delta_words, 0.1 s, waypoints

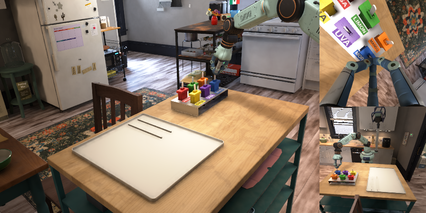R 261 422 1361, -26 93 27, 29 -19 94, 0, tips 0 -6 146, 6 4 146, -7 4 147. Base. Camera 574, -3 40 92, 100 6 0

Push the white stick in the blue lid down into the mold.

R down 11 tipaway 0 open 1t500506497i493496496m507495496 B500500500
